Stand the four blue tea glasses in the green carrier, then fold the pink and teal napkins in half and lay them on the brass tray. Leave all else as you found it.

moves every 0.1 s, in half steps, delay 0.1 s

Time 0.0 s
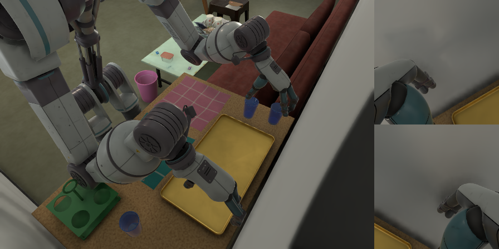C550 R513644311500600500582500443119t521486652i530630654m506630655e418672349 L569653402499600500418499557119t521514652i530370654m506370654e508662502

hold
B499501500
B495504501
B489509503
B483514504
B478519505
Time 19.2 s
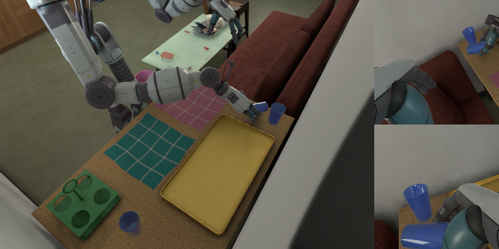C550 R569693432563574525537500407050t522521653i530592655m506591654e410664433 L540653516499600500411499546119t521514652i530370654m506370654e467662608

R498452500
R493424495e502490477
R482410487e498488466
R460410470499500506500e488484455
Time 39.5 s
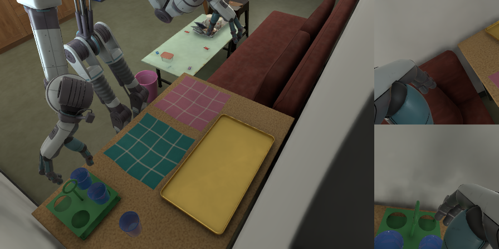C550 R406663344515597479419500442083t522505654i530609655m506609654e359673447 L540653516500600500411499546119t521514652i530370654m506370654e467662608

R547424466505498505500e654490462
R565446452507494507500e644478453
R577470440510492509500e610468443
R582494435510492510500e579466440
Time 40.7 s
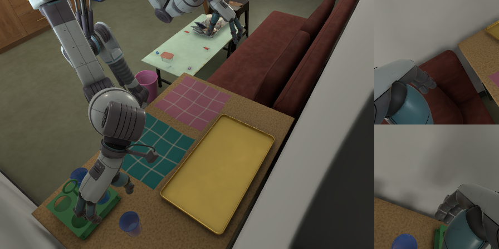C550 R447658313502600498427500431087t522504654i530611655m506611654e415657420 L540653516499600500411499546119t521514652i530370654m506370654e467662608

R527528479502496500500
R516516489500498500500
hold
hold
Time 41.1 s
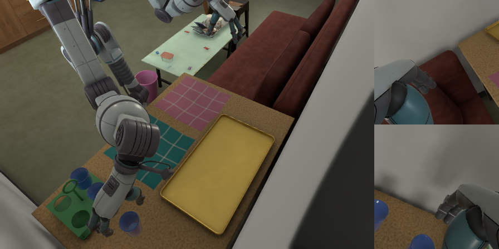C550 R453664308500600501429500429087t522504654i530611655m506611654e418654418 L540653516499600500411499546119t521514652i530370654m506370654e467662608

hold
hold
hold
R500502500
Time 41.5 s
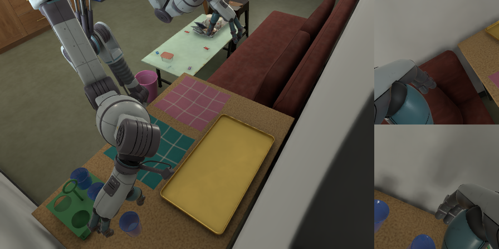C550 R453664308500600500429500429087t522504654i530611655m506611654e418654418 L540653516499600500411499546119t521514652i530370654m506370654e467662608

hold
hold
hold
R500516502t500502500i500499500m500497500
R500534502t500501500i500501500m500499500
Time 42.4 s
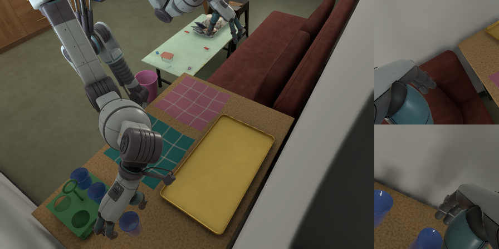C550 R453674308500600501429500429082t522507654i530610655m506609654e416656421 L540653516499600500411499546119t521514652i530370654m506370654e467662608

R500540500t499499500i500501500m499500500
R500530500t500504500i500498500m500499500
R500516500t500498500i500500499m500501500
Ri500499500
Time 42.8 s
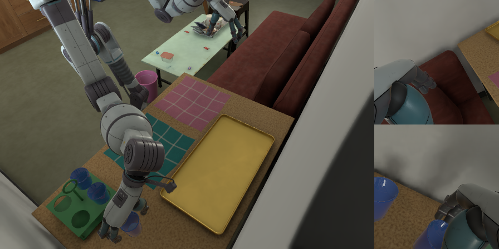C550 R453683308500600500429500429079t522509654i530609655m506608654e415658423 L540653516499600500411499546119t521514652i530370654m506370654e467662608

hold
hold
Rt500501500i500498500m500498500
Rt500504500i500496500m500495500
hold
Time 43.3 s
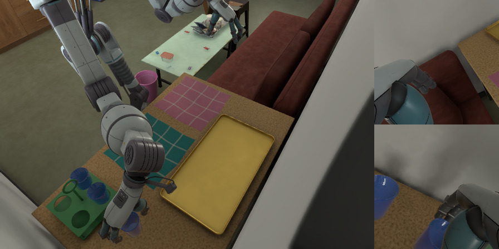C550 R453684308500600500429500429078t522509654i530607655m506607654e415658423 L540653516499600500411499546119t521514652i530370654m506370654e467662608

Rt500504500i500496500m500495500
Rt500503500i500496500m500495500
Rt500503500i500496500m500495500
Rt500503500i500495500m500495500
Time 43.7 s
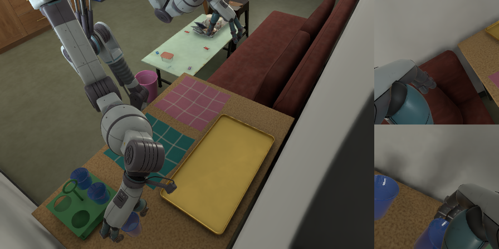C550 R453684308500600500429500429068t522513654i530602655m506601654e415658423 L540653516499600500411499546119t521514652i530370654m506370654e467662608

Rt500504500i500495500m500495500
Ri500495500m500495500
Rt499504500i500495500m500495500
Rt499504500i500495500m500495500
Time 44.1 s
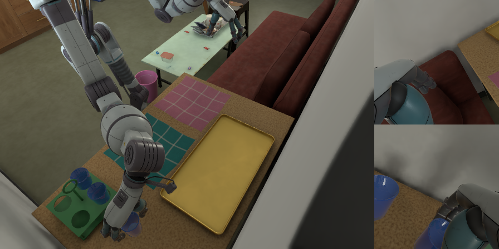C550 R453684308500600500429500429059t522517654i530597655m506595654e415658423 L540653516499600500411499546119t521514652i530370654m506370654e467662608

Rt500504500i500494500m500495500
Rt500505500i500494500m500495500
Rt500500499i500499500m500495500
Rt500504499i500498499m500500499
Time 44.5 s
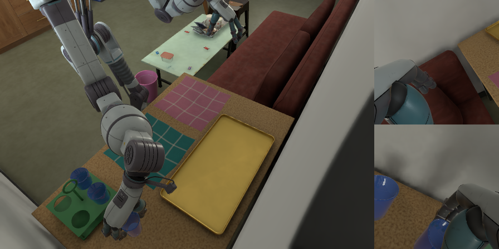C550 R453684308500600500429500429050t521520654i530591655m506590655e415658423 L540653516499600500411499546119t521514652i530370654m506370654e467662608

Rt501509499i500495499m500499499
Rt501514499i500493499m500499499
Ri500493499m500497500
Ri500491498m500495499
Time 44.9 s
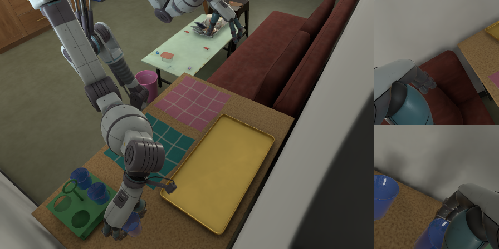C550 R453684308500600500429500429048t522522653i530591655m506590654e415658423 L540653516499600500411499546119t521514652i530370654m506370654e467662608

Rt500512498
hold
R500496500
R500480500
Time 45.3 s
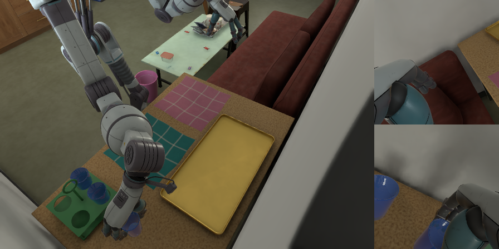C550 R453684308500600500429500429048t521522653i530590654m506589654e415658423 L540653516499600500411499546119t521514652i530370654m506370654e467662608

R498460500
R486438502
R470428505500504500500
R446442505500516500500e487500486
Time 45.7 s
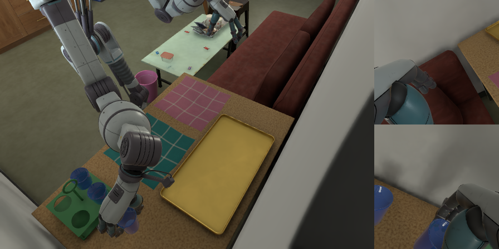C550 R451674308500600500429500429048t521522653i530590654m506589654e416657422 L540653516499600500411499546119t521514652i530370654m506370654e467662608

R424466507500528500500
R410490509502534502500
R410496509502534500500
R410500509500534500500
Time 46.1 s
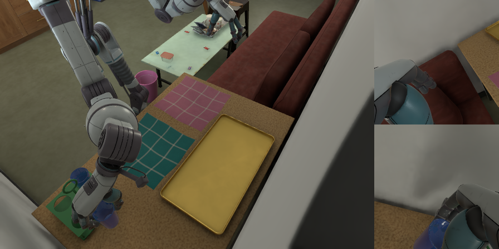C550 R436668310501600500417500445048t521522653i530590654m506589654e412658421 L540653516499600500411499546119t521514652i530370654m506370654e467662608

R410500509500534502500
R420500509500532502500
R432500507502526502500e498500500
R448502505502520502500e515496508
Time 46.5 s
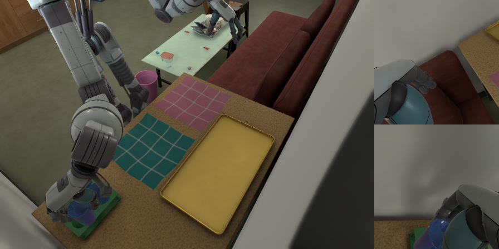C550 R418667312501600499406501465048t521522653i530590654m506589654e409660422 L540653516499600500411499546119t521514652i530370654m506370654e467662608

R464502504500514502500e515496506
R480500503500508502500e507500503
hold
hold
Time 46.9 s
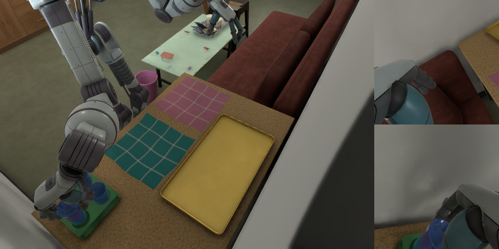C550 R412668313501600499404501474048t521522653i530590654m506589654e411659423 L540653516499600500411499546119t521514652i530370654m506370654e467662608

R500500500500500502500
R500504500
R500516502t502513498i499492499
R500530502
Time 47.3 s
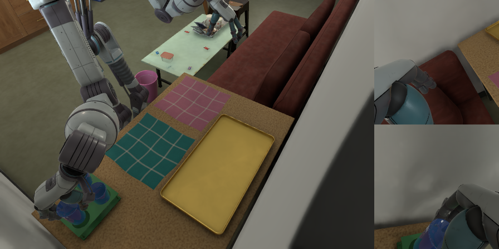C550 R412668313500600500404500474048t521522653i530590654m506589654e411659423 L540653516499600500411499546119t521514652i530370654m506370654e467662608

R500540502
R500542500
R500540500
R500534500
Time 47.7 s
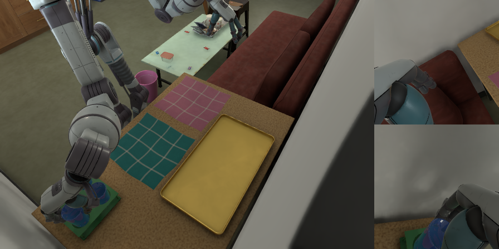C550 R411677314500600500404500474048t522522653i530591655m506589654e411661425 L540653516499600500411499546119t521514652i530370654m506370654e467662608

R500528500
R500520500
hold
R500502502
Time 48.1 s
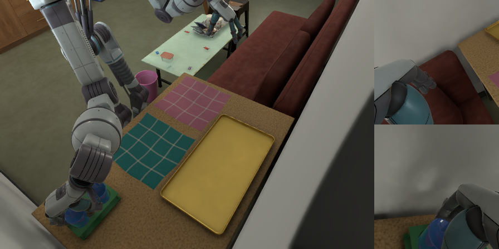C550 R411682313500600500404500474047t522522653i530591655m506589654e410662427 L540653516499600500411499546119t521514652i530370654m506370654e467662608

hold
Rt500512499
R500504500t500509499i500493499m500497499
Rt500503500i500498500m500499500
Rt501500500i500501500m500501500
Rt500499500
R500502500i500501500m500501500
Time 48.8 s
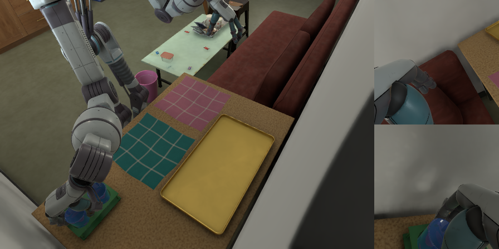C550 R411682314500600500404500474049t522521653i530592655m506590654e410662427 L540653516499600500411499546119t521514652i530370654m506370654e467662608

R500498500t500499500i500501500m500501500
R500492500t500497500i500503500m500504500
R500476500t500493500i500508500m500509500
R502458498t499491500i500510500m500511500
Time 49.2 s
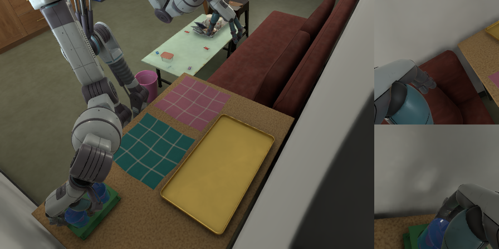C550 R411682314500600500404500474053t522520653i530594655m506592654e410662427 L540653516499600500411499546119t521514652i530370654m506370654e467662608

R507434495t499490500i500511500m500512500
R518420487500496500500t500490500i500511500m500512500e510478464
R546432470500484500500t500492500i500508500m500509500
R573462453502474500500t500496500
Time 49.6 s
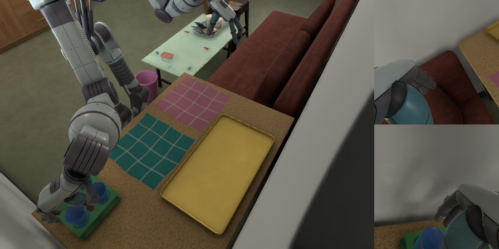C550 R413669312500600499404500472077t521509653i530606655m505606654e412659423 L540653516500600500411499546119t521514652i530370654m506370654e467662608

R591484448502470500500
R597492449500470500500e547466478
R597498453498468498500e559464490
R600498455498468498500
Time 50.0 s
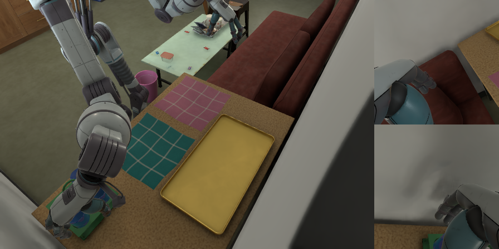C550 R431664302499600501411500454086t521505653i530611655m505611654e419652415 L540653516499600500411499546119t521514652i530370654m506370654e467662608

R600500455498468498500
R597502453498468498500
R598502455498468498500
R596500457498470498500
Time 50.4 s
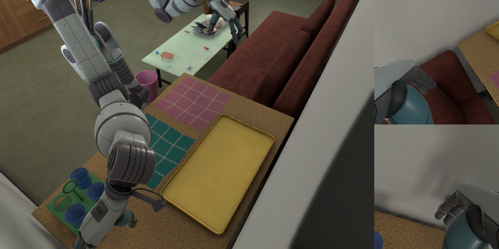C550 R451663292499600501424500435086t521505653i530611655m505611654e428644410 L540653516499600500411499546119t521514652i530370654m506370654e467662608

R583500462499474496500
R570500468499478496500
R553500477497482496500
R538502483497488496500
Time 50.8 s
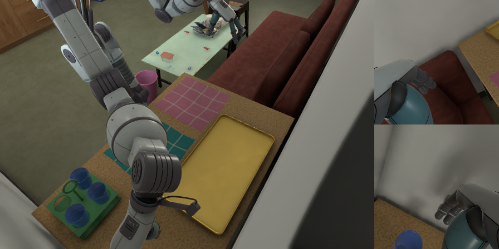C550 R469663284499600501438500421086t521505653i530611655m505611654e433635404 L540653516499600500411499546119t521514652i530370654m506370654e467662608

R519500491498494498500
R506500497
hold
hold
